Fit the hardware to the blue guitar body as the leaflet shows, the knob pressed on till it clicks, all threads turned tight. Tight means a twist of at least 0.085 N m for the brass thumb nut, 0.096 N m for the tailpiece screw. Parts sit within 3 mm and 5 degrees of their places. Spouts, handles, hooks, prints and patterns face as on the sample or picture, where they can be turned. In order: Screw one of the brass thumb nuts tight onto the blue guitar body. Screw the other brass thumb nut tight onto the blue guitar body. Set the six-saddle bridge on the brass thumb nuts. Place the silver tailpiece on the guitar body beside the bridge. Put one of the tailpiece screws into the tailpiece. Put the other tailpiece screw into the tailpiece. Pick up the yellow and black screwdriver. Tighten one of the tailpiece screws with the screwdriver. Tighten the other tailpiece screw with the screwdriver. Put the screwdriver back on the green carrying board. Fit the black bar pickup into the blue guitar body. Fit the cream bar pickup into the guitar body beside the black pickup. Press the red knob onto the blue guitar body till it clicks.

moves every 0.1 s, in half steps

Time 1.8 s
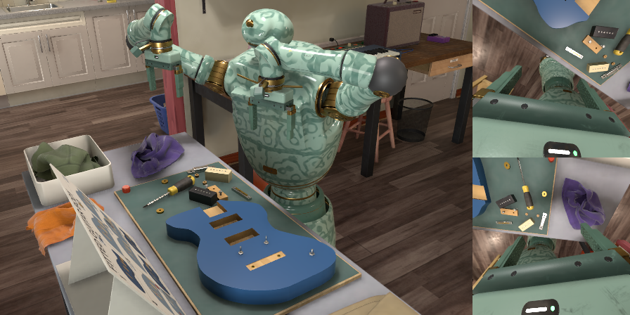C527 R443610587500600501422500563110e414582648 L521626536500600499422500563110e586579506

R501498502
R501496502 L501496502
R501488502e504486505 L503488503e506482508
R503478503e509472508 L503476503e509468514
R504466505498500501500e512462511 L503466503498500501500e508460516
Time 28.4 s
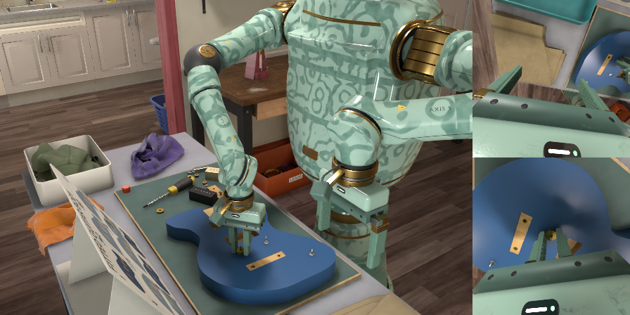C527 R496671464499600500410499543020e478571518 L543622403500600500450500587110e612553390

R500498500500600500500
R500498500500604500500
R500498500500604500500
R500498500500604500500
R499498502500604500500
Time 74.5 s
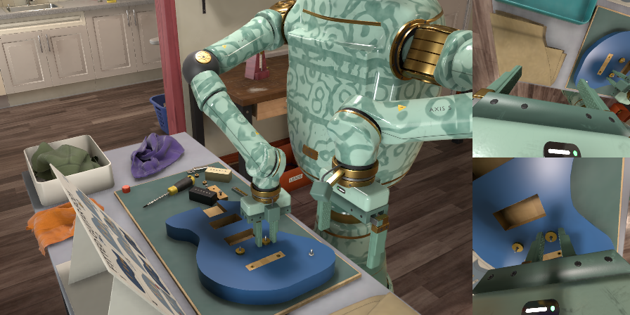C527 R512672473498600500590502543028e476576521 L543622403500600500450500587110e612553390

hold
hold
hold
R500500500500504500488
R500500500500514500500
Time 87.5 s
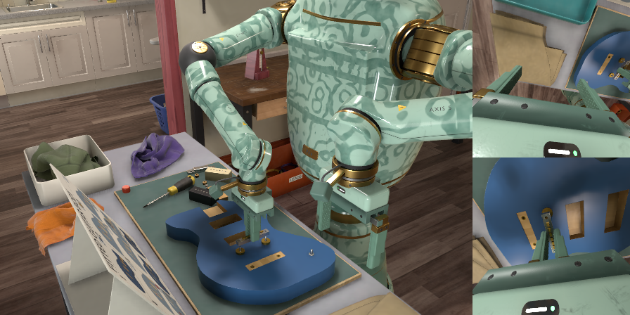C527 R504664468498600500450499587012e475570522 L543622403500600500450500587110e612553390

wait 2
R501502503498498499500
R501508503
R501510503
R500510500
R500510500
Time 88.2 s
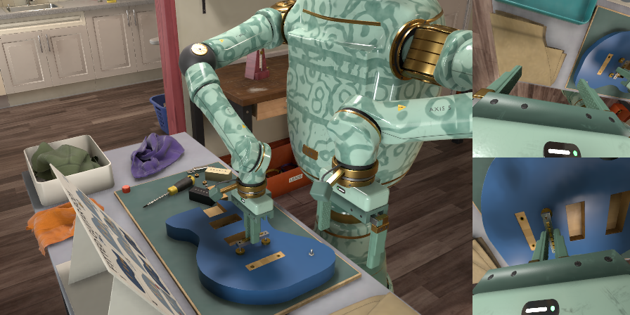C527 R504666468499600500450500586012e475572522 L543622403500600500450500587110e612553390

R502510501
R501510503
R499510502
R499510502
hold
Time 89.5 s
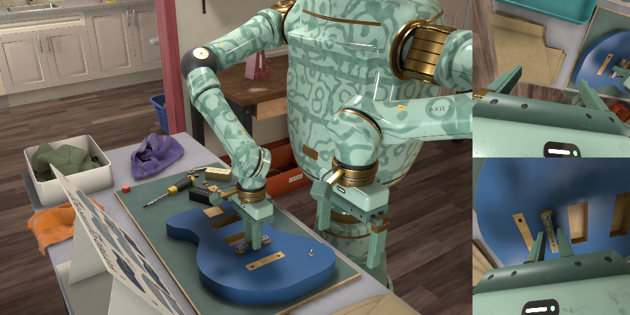C527 R504669468499600500450500586024e475574522 L543622403500600500450500587110e612553390

hold
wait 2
R499484502
R499470506500500500503
R491468532500502500500
R483476562
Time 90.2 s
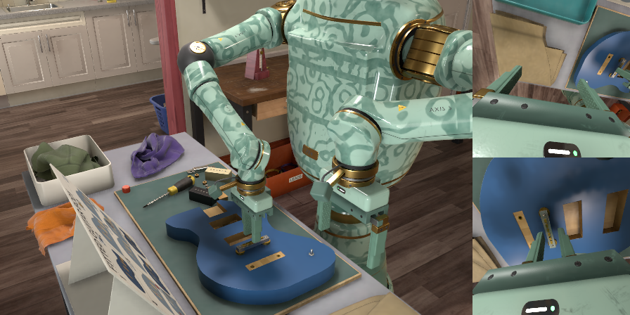C527 R503664471499600500450500587027e472570525 L543622403500600500450500587110e612553390

R475486585500502500500
R472494594500504500500
R472498597501504498500
R471500596501504498500
R470500598503504499500
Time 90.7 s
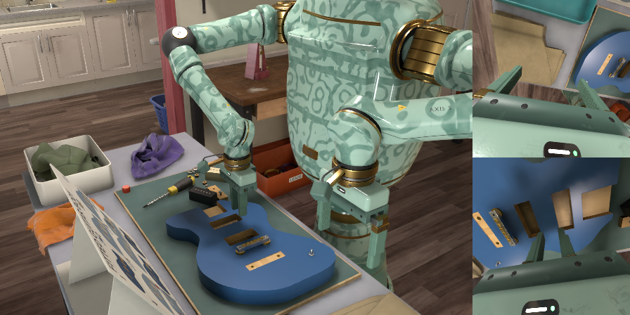C527 R495662496499600499453500588027e461564545 L543622403500600500450500587110e612553390

R472500597502504501500
R472500597500504500500e480496597
R471498596500504500500e486508614
R471500596502504501500e494514623
R471500596502504501500e507518628
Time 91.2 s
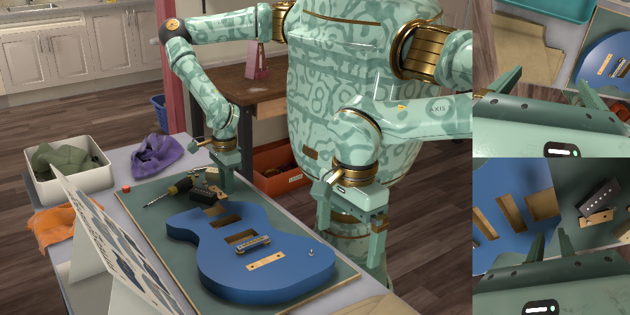C527 R486662523499600500456500590027e456564574 L543622403500600500450500587110e612553390

R469500595500504500500e522516632
R469500595500504500500e535514633
R469500595502504501500e548514631
R469500595502504501500e556506619
R469500595502504501500e564498610
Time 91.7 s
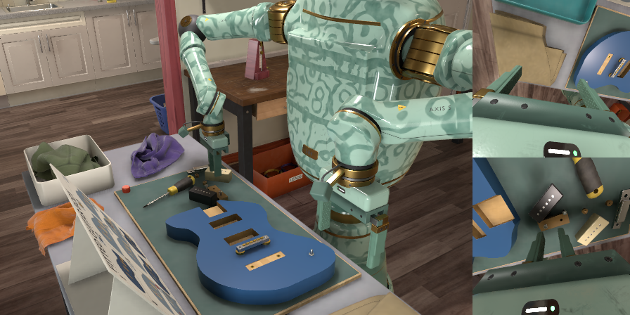C527 R478662550500600500459500591027e467567610 L543622403500600500450500587110e612553390

R470500598502506501500e569492597
R468500597e572488587
R469500595500504500500
R468502597502504501500
R468504592501504503500
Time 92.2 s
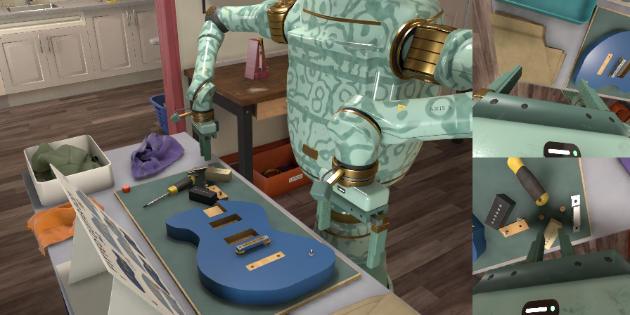C527 R469662577500600500463500593027e487564633 L543622403500600500450500587110e612553390

R475514576
R482522556500502500500
R489520531
R496516511
R501510503
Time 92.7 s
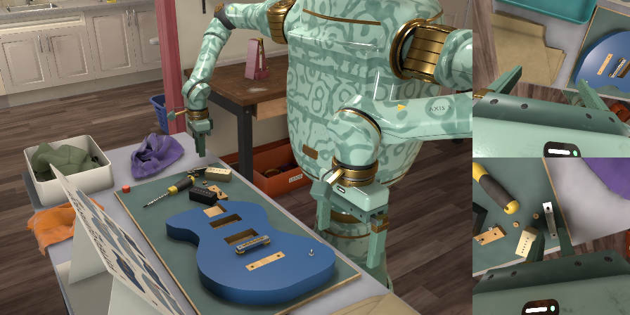C527 R465667590500600500465500594027e492563637 L543622403500600500450500587110e612553390

hold
hold
hold
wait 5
R498518499502502501500
R497536498
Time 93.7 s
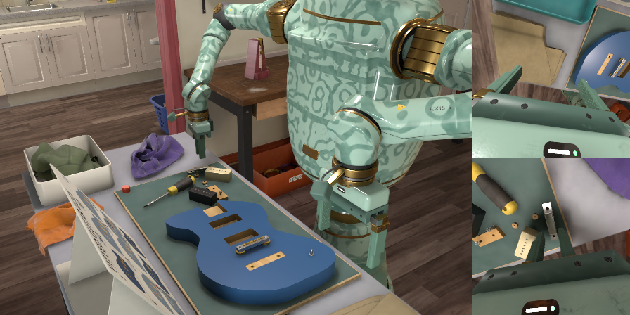C527 R465669591499600501465499594027e491563636 L543622403500600500450500587110e612553390

R497540498501502498500
R497536501
R499532502
R502528501
R500522500
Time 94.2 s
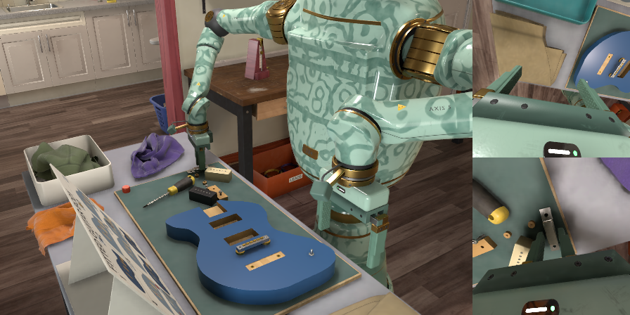C527 R464679590500600501466499594027e484567631 L543622403500600500450500587110e612553390

R500514500
R502506501
hold
R500500500
hold
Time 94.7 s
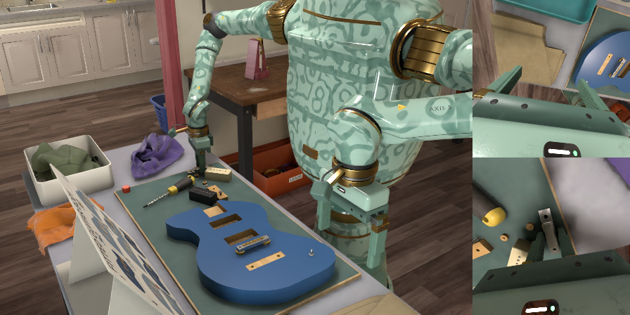C527 R464681590500600501466499594027e483568629 L543622403500600500450500587110e612553390

R500500500500500500473
hold
hold
hold
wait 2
R500470500
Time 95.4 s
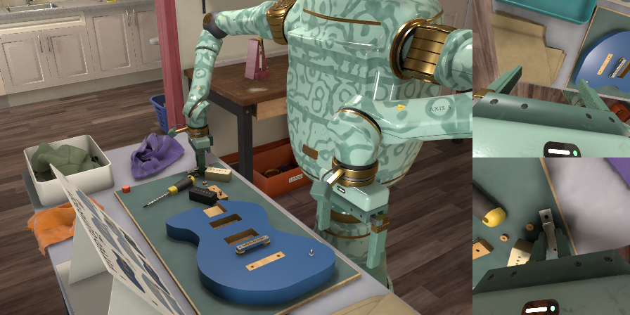C527 R464681590500600501466499594019e483568629 L543622403500600500450500587110e612553390

R501440498
R506420485
R513414466
R521436438500498500500
R531466414500496500500
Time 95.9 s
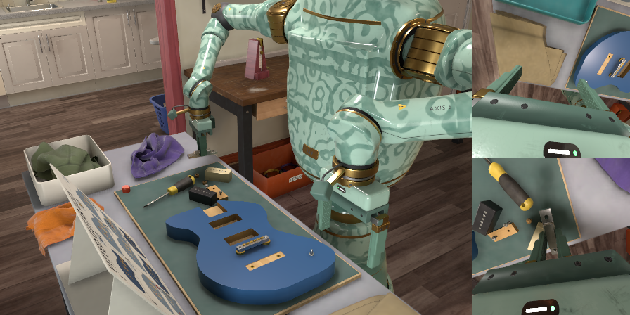C527 R468662580499600501465499594019e490563635 L543622403500600500450500587110e612553390

R533486401500496500500
R534494400498496499500
R537498399498496499500
R536498401498496499500
R536498401498496499500
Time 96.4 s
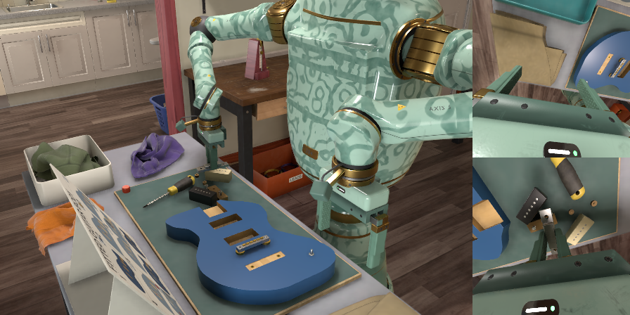C527 R477661552499600501462499592019e473570618 L543622403500600499450501587110e612553390

R536500401500496500500
R536500401500496500500
R536498401498496499500
R536498401498496499500
R534498400500496500500
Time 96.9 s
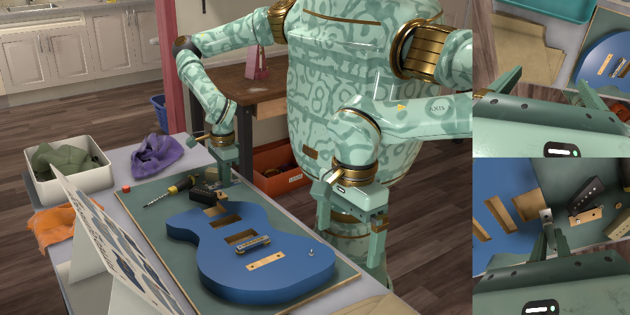C527 R487661524499600501459499591019e462579590 L543622403500600499450501587110e612553390

R534498400500496500500
R533498401497496501500
R533500401497496501500
R534500400500494500500
R534498400
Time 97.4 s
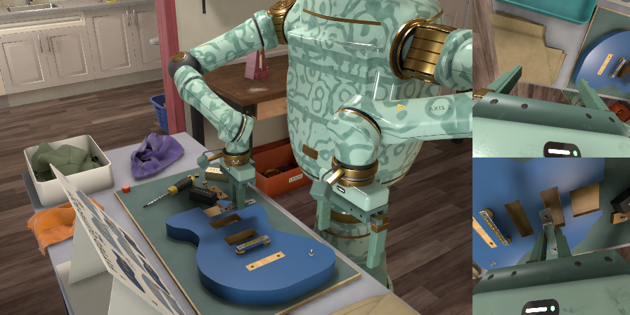C527 R497661496499600501455498589019e462584559 L543622403500600499450501587110e612553390

R534498400497496501500
R534498400497496501500
R533498401497496501500
R534500400497496501500
R532504403500496500500e555512419
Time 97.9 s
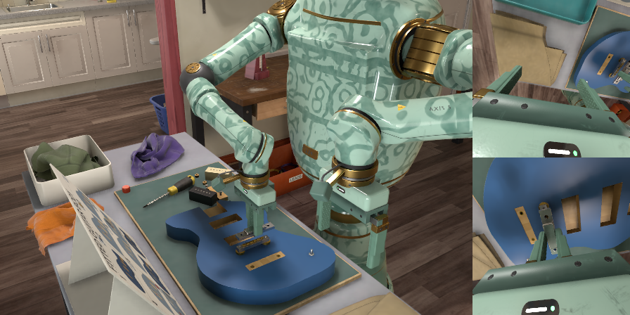C527 R507661468499600501452499588019e473586532 L543622403500600499450501587110e612553390

R526516418500496500500
R519526439
R509526468497498501500
R501520489
R497510501
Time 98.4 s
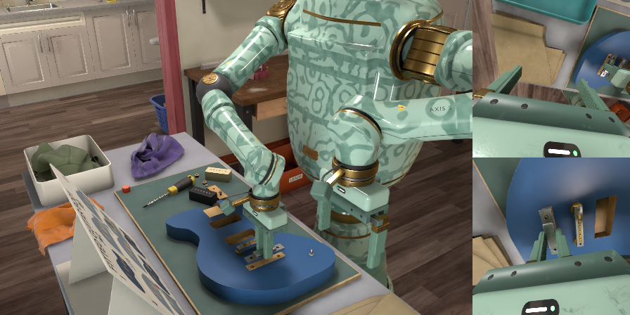C527 R510666456499600500450499587019e484590521 L543622403500600500450500587110e612553390

hold
R499500502
hold
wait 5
R503508502
R505516503
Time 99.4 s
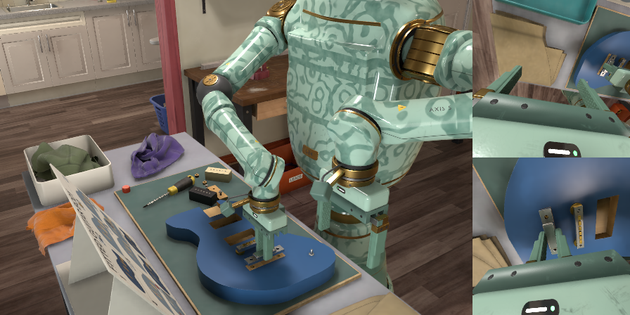C527 R511668457499600500450499587019e484591521 L543622403500600500450500587110e612553390

R503516502
R502512501
R500510500
R500508500
R504504498
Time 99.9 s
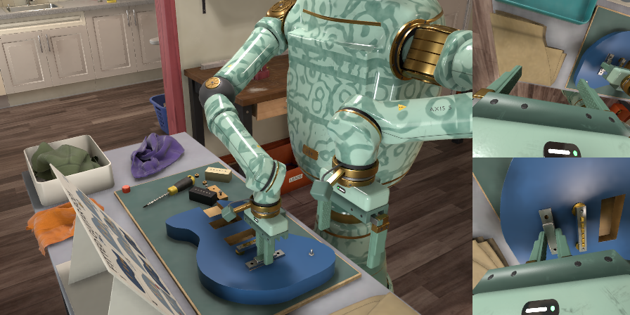C527 R511671456498600500450499587019e485592521 L543622403500600500450500587110e612553390

R505504496
R503504499
R501504503
R499504506
R498506508
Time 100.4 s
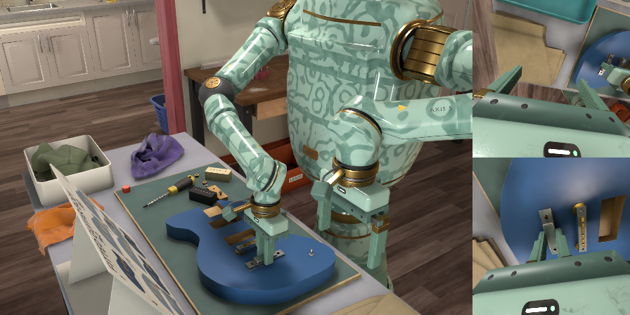C527 R511671457498600499450499586019e485592521 L543622403500600500450500587110e612553390

R501506507
R505506503
hold
R505506503
hold
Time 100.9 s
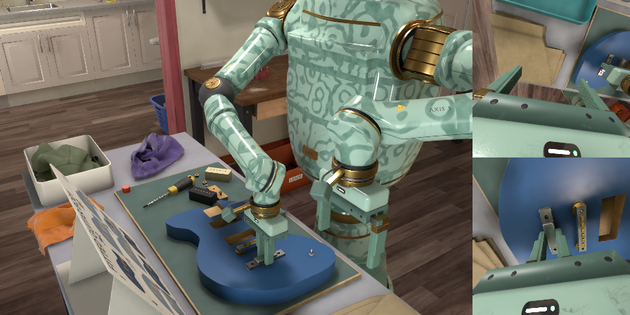C527 R511671457499600501450499587019e485593521 L543622403500600500450500587110e612553390

hold
R500504500
R498504499
R495504497
R493504496
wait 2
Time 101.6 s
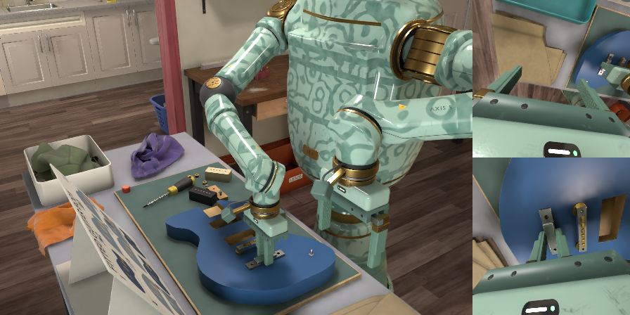C527 R511671457499600501450499587019e486592520 L543622403500600500450500587110e613553390

R498502499
R500500500499500502512
hold
R502500501
hold
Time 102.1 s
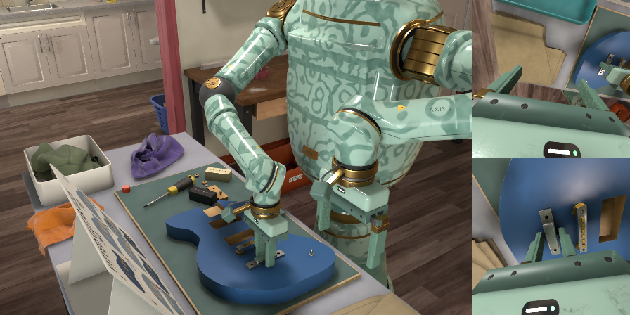C527 R511671457498600500450499587031e486592520 L543622403500600500450500587110e612553390

hold
hold
R499484502
R499468506500500500487
R490458526
R478458552e449480545
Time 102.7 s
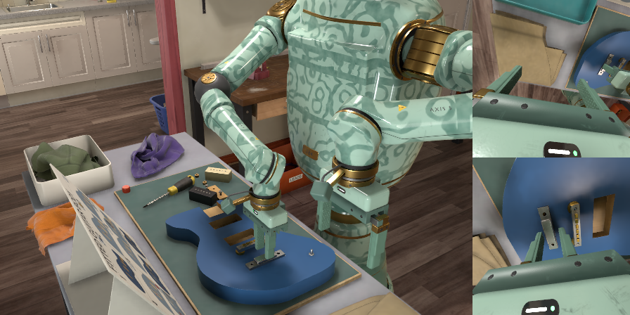C527 R510665459498600500450499587031e481589523 L543622403500600500450500587110e612553390

R469472574
R462490591501500498500
R461498597
R461500597
R461500597e461492593
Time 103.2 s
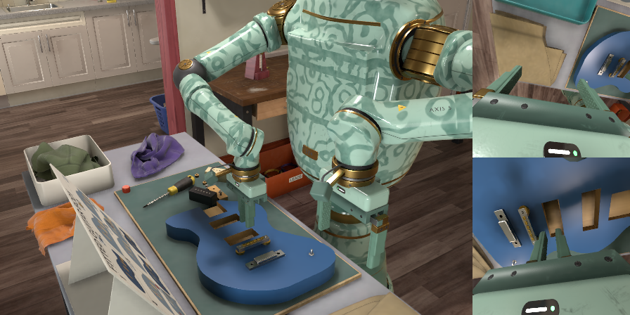C527 R500662483499600500450500587018e466585544 L543622403500600500450500587110e613553390

R461500597e468492597
R461500597e474488598
R459500596
R459500596
R460500595
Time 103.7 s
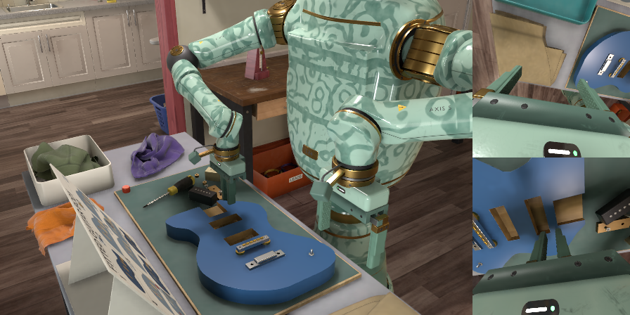C527 R488662509499600500450499587018e460581571 L543622403500600500450500587110e612553390

R462500596
R462500596
R460500595
R460500595
R461502593
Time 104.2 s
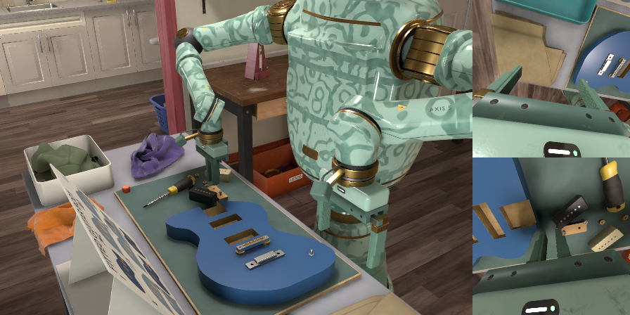C527 R477662536499600500450499586018e463574600 L543622403500600500450500587110e612553390

R462504591
R468512576
R475522557
R485522531
R496518511
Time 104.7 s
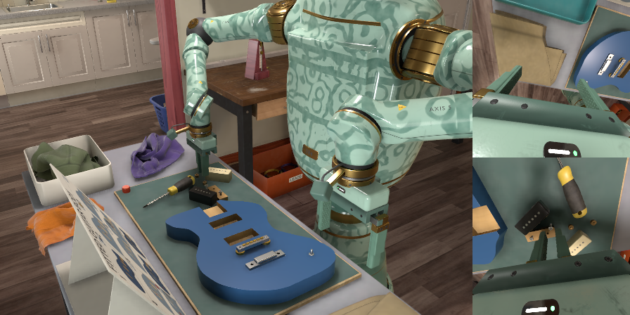C527 R469666554499600501450499586018e471571615 L543622403500600500450500587110e612553390

R501510503
hold
hold
hold
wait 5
R504514498
